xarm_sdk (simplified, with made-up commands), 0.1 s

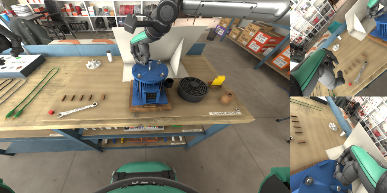R 514 6 179, 0 0 -100, 78 62 0, 1, tips 18 34 106, 19 56 108, 7 44 68, -10 40 61, -21 39 55. L 375 326 276, 0 0 -100, -98 18 0, 11, tips 18 -28 107, 17 -66 107, 6 -43 74, -10 -40 66, -21 -39 60. Base. Head -2 43. Camera 144 -4 412, 63 -2 -78, -3 -100 0
right.set_servo_cartesian([514.1, 5.5, 179.0, 180.0, -0.3, 128.3])
right.set_gripper_position(9)
right.move_thumb(17.5, 34.1, 106.0)
right.move_index(18.5, 56.3, 107.7)
right.move_middle(6.5, 44.1, 68.2)
right.move_ring(-9.6, 40.2, 60.7)
right.move_little(-20.7, 39.3, 54.9)
left.set_servo_cartesian([375.1, 326.0, 275.7, 179.9, -0.1, -100.3])
left.set_gripper_position(100)
left.move_thumb(17.7, -28.3, 107.0)
left.move_index(17.4, -65.7, 107.4)
left.move_middle(6.1, -43.4, 74.3)
left.move_ring(-9.9, -40.4, 65.9)
left.move_little(-21.1, -38.8, 59.8)
base.move(0.0, 0.0, 0.0)
head.move(-1.9, 42.9)

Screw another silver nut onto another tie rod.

right.set_servo_cartesian([514.4, 6.6, 179.7, 180.0, -0.3, 101.8])
right.set_gripper_position(0)
right.move_thumb(19.9, 48.9, 98.3)
right.move_index(21.8, 42.9, 99.0)
right.move_middle(6.5, 44.1, 66.1)
right.move_ring(-9.6, 40.2, 58.4)
right.move_little(-20.5, 39.2, 53.4)
left.set_servo_cartesian([375.3, 326.8, 275.3, 180.0, -0.1, -100.3])
left.set_gripper_position(99)
left.move_thumb(17.6, -28.0, 106.9)
left.move_index(17.3, -65.4, 107.3)
left.move_middle(6.0, -43.5, 74.6)
left.move_ring(-9.9, -40.1, 65.2)
left.move_little(-20.9, -38.7, 59.8)
